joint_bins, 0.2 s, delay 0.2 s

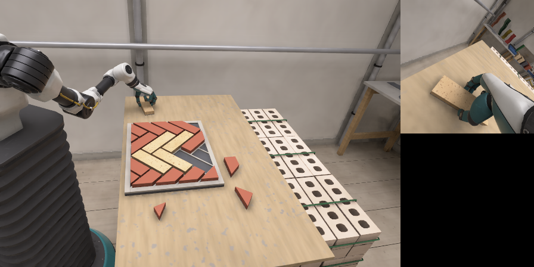R joints 40 -13 56 -40 -74 57, 633 -184 922, 0 1 -100, 68 -73 0, 44, tips 15 18 124, 24 77 125, 6 77 125, -10 40 64, -21 39 58. Torso joints 424. Base. Camera -480 -819 1616, 79 22 -57, 32 -94 8

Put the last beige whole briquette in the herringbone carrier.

127 128 148 134 115 108 76 128 128 128 128 128 128 128 128 128 128 128 127 128 128 127 128 128 128 128
